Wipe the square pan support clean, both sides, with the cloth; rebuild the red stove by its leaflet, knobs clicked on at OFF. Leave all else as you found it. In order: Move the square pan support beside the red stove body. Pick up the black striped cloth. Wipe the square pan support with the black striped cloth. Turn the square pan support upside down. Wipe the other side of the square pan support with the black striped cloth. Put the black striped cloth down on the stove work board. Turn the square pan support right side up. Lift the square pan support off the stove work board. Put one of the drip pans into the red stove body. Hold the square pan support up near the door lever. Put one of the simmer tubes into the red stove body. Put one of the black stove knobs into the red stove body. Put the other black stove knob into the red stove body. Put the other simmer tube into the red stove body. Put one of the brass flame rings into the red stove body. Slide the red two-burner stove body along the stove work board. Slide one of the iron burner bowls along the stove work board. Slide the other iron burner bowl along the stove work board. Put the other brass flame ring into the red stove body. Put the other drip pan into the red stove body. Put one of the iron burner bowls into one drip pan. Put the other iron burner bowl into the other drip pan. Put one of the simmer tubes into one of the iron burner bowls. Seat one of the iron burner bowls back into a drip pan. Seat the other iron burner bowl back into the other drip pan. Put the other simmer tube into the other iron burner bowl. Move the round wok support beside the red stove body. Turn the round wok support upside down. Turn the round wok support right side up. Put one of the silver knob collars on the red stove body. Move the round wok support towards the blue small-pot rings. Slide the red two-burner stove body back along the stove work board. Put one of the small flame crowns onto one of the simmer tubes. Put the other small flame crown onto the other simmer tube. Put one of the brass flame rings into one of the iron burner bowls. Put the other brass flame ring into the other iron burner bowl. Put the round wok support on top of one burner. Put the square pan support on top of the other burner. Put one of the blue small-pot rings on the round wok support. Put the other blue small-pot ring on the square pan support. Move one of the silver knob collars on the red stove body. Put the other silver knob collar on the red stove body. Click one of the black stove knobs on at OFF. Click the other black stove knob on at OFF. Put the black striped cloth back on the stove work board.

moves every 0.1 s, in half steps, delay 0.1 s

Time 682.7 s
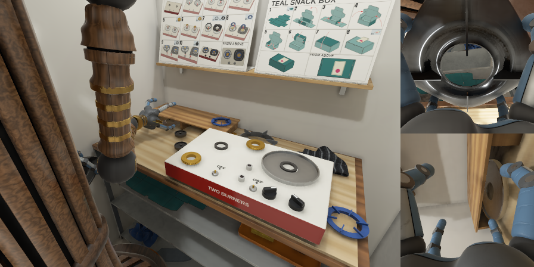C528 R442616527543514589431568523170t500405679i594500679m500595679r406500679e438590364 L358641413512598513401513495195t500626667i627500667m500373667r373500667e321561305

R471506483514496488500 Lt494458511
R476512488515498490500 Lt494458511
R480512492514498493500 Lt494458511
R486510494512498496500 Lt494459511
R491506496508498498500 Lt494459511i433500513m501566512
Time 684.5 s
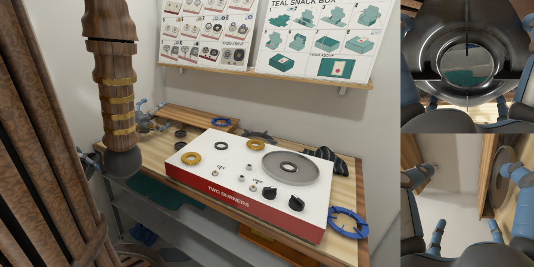C528 R433612522540495591437571532170t500405679i594500679m500595679r406500679e442585366 L358635413512598513401513495195t500626667i627500667m500373667r373500667e321555305

R501452497e497458499 L502450499t494458511r563499512e500458500
R501458497e501458502 L501456497t494458511e500458500
R500460500e501458502 L501458497t494458511i433499513e500458500
R502460499e499460503 L502458499t494458511r562499512e500458500
R501458497e500458500 L500456500t494459511e500458500
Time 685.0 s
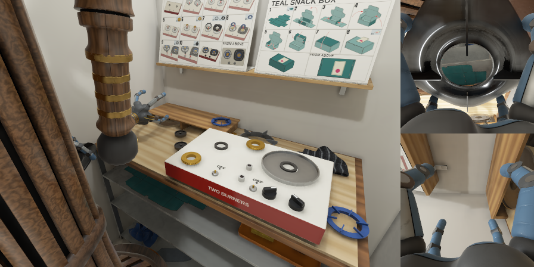C528 R433599522540495591437571532170t500405679i594500679m500595679r406500679e442573366 L359622413512598513401513495195t500626667i627500667m500373667r373500667e321543305

R499456498e500458500 L499454498t494459511e500458500
R501458497e501460502 L501458497t494458511r563499512e500458500
R502460499e501460502 L501458497t494458511e500460500
R502462499e501460502 L502460499t494458511r562499512e500460500
R502470499e505460506 L502468499t494459511e500460500
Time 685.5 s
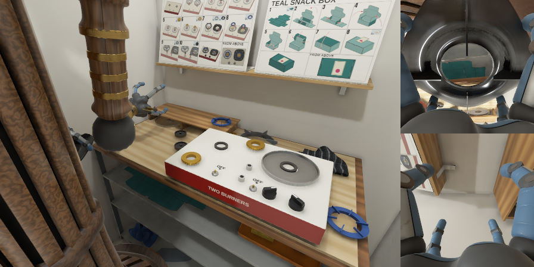C528 R433588522540495591437571532170t500405679i594500679m500595679r406500679e442562366 L358611413512598513401513495195t500626667i627500667m500373667r373500667e321532305

R501482497e505472506 L501482497t494459511e501472502
Re502490504 L501492497t494458511r563499512
Lt494458511
Lt494458511r562499512
Lt494459511
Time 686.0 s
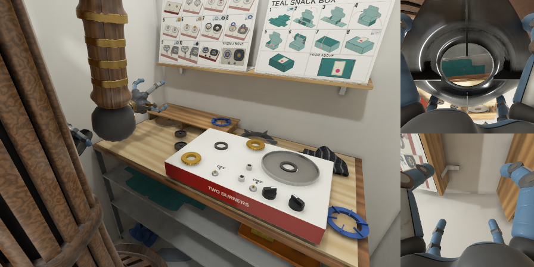C528 R433584522540495591437571532170t500405679i594500679m500595679r406500679e443556367 L359607413512598513401513495195t500626667i627500667m500373667r373500667e321526305

Lt494459511
R501498497501502502500t500495500i505500500m500504500r495500500 Lt494458511r563499512
R502500495501506506500t500490500i510500500m500510500r490500500 Lt494458511
R504502491502512513500t500487500i514500500m500514500r486500500 Lt494458511r562499512
R507506487504520521500t500490500 Lt494459511
R507508483502524526500t500495500 Lt494459511
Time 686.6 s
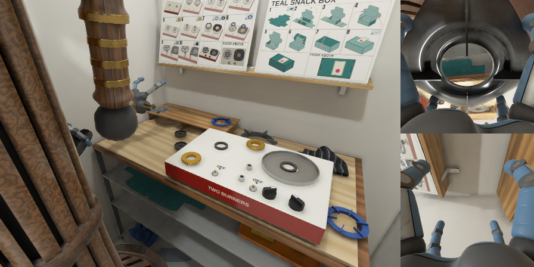C528 R433585521545496589435567536190t500395679i605500679m500605679r395500679e444556369 L359607413512598513401513495195t500626667i627500667m500373667r373500667e321526305

R511510483501526529500 Lt494458511r563499512
R510510484501526529500e565488592 Lt494458511
R508508485501526529500e541486585 Lt494458511r562499512
R509506482502528530500e514486567 Lt494459511
R508506480503530532500e498488553 Lt494459511
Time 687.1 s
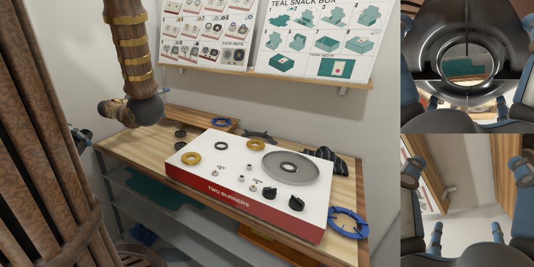C528 R436588517564508577430548553195t500390679i610500679m500610679r390500679e459555388 L359607413512598513401513495195t500626667i627500667m500373667r373500667e321526305

R510508479503534537500 Lt494458511r563499512
R511510478503538541500 Lt494458511
R511510478502540544500 Lt494458511r562499512
R513510478504540543500 Lt494459511
R513510478504538543500 Lt494459511
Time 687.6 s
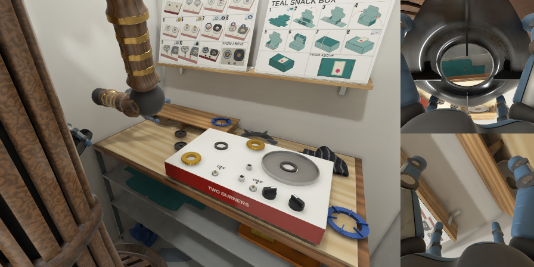C528 R439592511578530554439522576195t500390679i610500679m500610679r390500679e457552400 L358607413512598513401513495195t500626667i627500667m500373667r373500667e321526305

R511510478503538541500 Lt494458511r563499512
R504514482502538539500 Lt494458511
R495520487502536539500 Lt494458511r562499512
R487526491503536541500 Lt494459511
R479530495505536540500 Lt494459511
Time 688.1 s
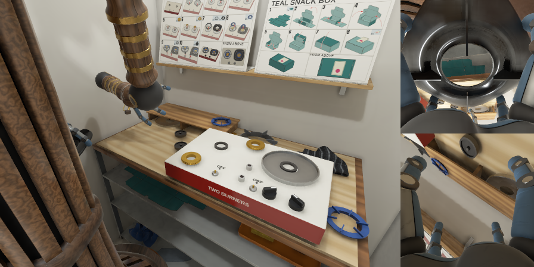C528 R441597505576559528465500594195t500390679i610500679m500610679r390500679e455550406 L359607413512598513401513495195t500626667i627500667m500373667r373500667e321526305

R473532496503536541500 Lt494458511r563499512
R471534497504536543500 Lt494458511
R471532497504538543500 Lt494458511r562499512
R473534496504538543500 Lt494459511
R471534497505538545500 Lt494459511
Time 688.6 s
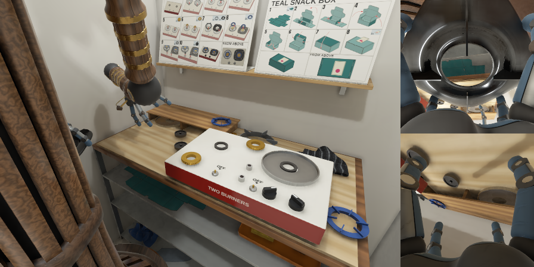C528 R433608504554583508502489599195t500390679i610500679m500610679r390500679e453547412 L359607413512598513401513495195t500626667i627500667m500373667r373500667e321526305

R473536496505538545500 Lt494458511r563499512
R473536496504536543500 Lt494458511m500566512
R475536495506536542500 Lt494458511r562499512
R478532496506532538500 Lt494459511
R482528496505526531500 Lt494459511
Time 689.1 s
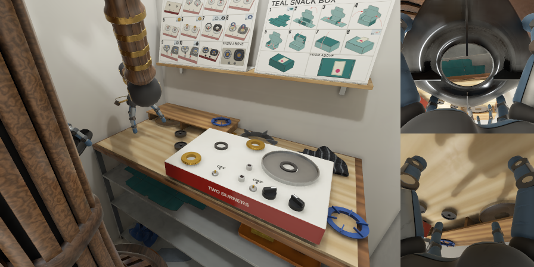C528 R423618503519598499541493591195t500390679i610500679m500610679r390500679e453549409 L359607413512598513401513495195t500626667i627500667m500373667r373500667e321526305

R487518497503518523500 Lt494458511
R492512497501512515500 Lt494458511
R496506497 Lt494458511
Lt494459511
Lt494459511
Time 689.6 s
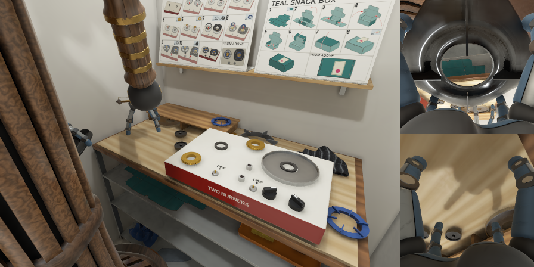C528 R419623502500600499556501583195t500390679i610500679m500610679r390500679e454550405 L359607413512598513401513495195t500626667i627500667m500373667r373500667e321526305

Lt494458511
Lt494458511
Rt500496498i504500498m500504498r496500498 Lt494458511
Rt500487492i513500493m500513493r487500493 Lt494459511
Rt500477485i522500487m500522487r478500487 Lt494459511
Rt500479483i523500485m500523485r477500485 Lt494458511
Rt500486488i517500489m500517489r483500489 Lt494458511
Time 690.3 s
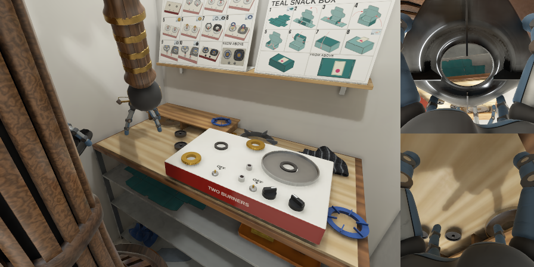C528 R419623502500600499555501583195t500377671i622500673m500622673r379500673e454550405 L359607413512598513401513495195t500626667i627500667m500373667r373500667e321526305

Rt500495494 Lt494458511
Lt494459511
Ri501500499m500501499 Lt494459511
Lt494458511i434499513
R499502503 Lt494458511
R498508505503500501500 Lt494458511
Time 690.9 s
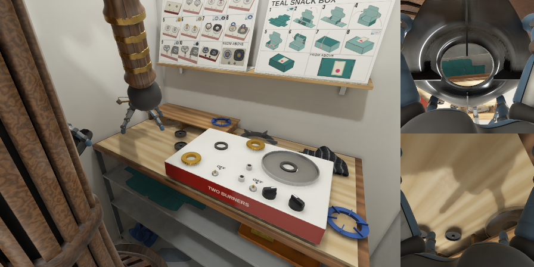C528 R419623502500600499555501583195t500363659i638500662m500638662r362500662e454550405 L359607413512598513401513495195t500626667i627500667m500373667r373500667e321526305

R497518508 Lt494459511
R496528509 Lt494459511
R497532508 Lt494458511
R499532503 Lt494458511
R503530501 Lt494458511
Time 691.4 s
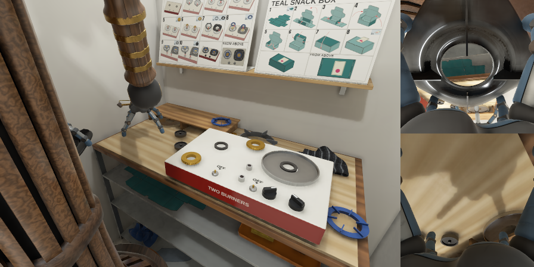C528 R418629505500600500555500583195t500363659i638500662m500638662r362500662e454549408 L359607413512598513401513495195t500626667i627500667m500373667r373500667e321526305

R504526503 Lt494459511
R505522504 Lt494459511
R504520503 Lt494458511
R503516501 Lt494458511
R501510497 Lt494458511
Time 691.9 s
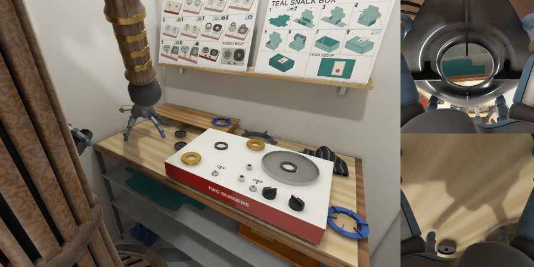C528 R419637506500600500555500583195t500363659i638500662m500638662r362500662e453548410 L359607413512598513401513495195t500626667i627500667m500373667r373500667e321526305

R499502494 Lt494458511
R499500489 Lt494459511
R495498482 Lt494459511
R491498473 Lt494458511
R486498464 Lt494458511
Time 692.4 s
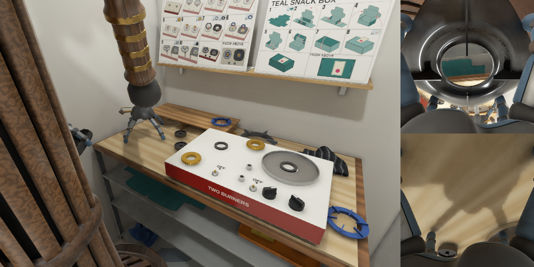C528 R418638504500600500555500583195t500363659i638500662m500638662r362500662e453549408 L359607413512598513401513495195t500626667i627500667m500373667r373500667e321526305

R484500456 Lt494458511
R482500451500502500500 Lt494458511
R481500449m500498501 Lt494458511
R481500449500500500500 Lt494459511
R481500449 Lt494459511
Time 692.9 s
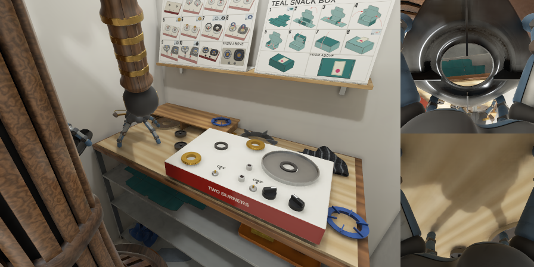C528 R414638493500600501556500583195t500363659i638500662m500639661r362500662e452553397 L359607413512598513401513495195t500626667i627500667m500373667r373500667e321526305

R483500448 Lt494458511
R481500449 Lt494458511
R481498449 Lt494458511
R481500449 Lt494458511
R482500451m499500500 Lt494458511
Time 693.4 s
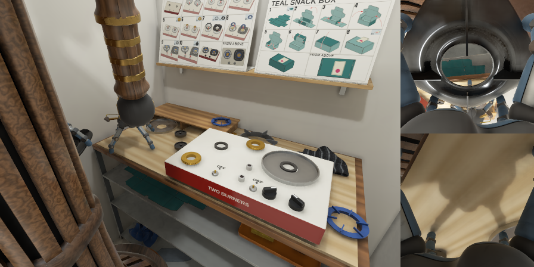C528 R408638480500600501556499583195t500363659i638500662m500638662r362500662e451555385 L359607413512598513401513495195t500626667i627500667m500373667r373500667e321526305

R482500451 Lt494458511
R483500448 Lt494458511
R483500448 Lt494459511
R483498453 Lt494459511
R484500456 Lt494458511
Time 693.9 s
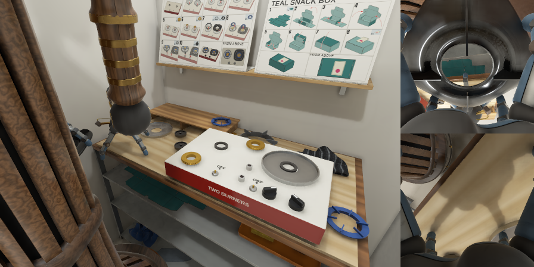C528 R403638467500600501556499583195t500363659i638500662m500638662r362500662e451557374 L359607413512598513401513495195t500626667i627500667m500373667r373500667e321526305

R487500466 Lt494458511
R493500477 Lt494458511
R497494490m501499500 Lt494458511
R502488499 Lt494458511
R507478510500498500500 Lt494458511
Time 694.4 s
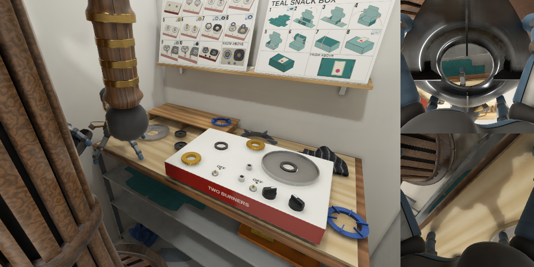C528 R400638459500600501556499583195t500363659i638500662m500638662r362500662e450557368 L359607413512598513401513495195t500626667i627500667m500373667r373500667e321526305

R513470520500492500500m500502499 Lt494458511
R520464539500484500500 Lt494458511
R530462554500478500500 Lt494459511
R538462570500472500500 Lt494459511
R545466580500466500500 Lt494458511
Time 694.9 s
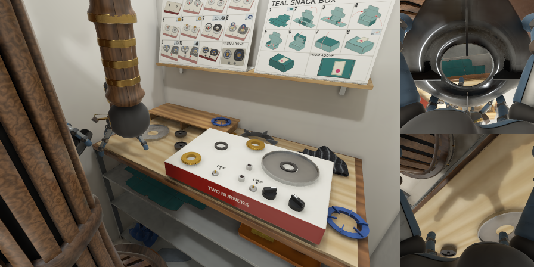C528 R405630467500600501546499589195t500363659i638500662m500638662r362500662e451557374 L359607413512598513401513495195t500626667i627500667m500373667r373500667e321526305

R548470585500462500500 Lt494458511
R551478586500460500500t500502502i497500501m500497501r503500501 Lt494458511
R553490585500458500500t500508507i491500505m500491505r509500504 Lt494458511
R554502583500458500500t500512510i487500508m500487508r513500507e520482575 Lt494458511
R550510576500460500500t500510509i487500508m500487508r512500508 Lt494458511
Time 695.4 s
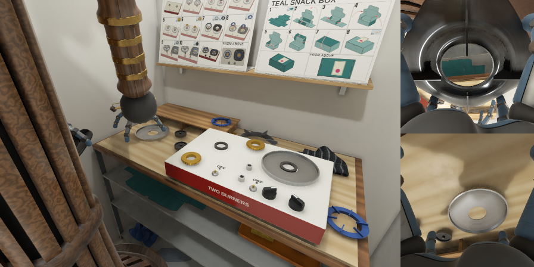C528 R418624490500600500511500599195t500366662i634500663m500634664r366500664e453554392 L359607413512598513401513495195t500626667i627500667m500373667r373500667e321526305

R547516566502464499500t500509507i490500506m500490506r510500507 Lt494458511
R533514546503474501500t500502502i494500504m500494504r506500504 Lt494459511
R521508528503484501500t500503502 Lt494459511
R508502512502492499500t500500499i497500501m500498501r504500502 Lt494458511
Rt500509504i485500506m500485506r517500507 Lt494458511
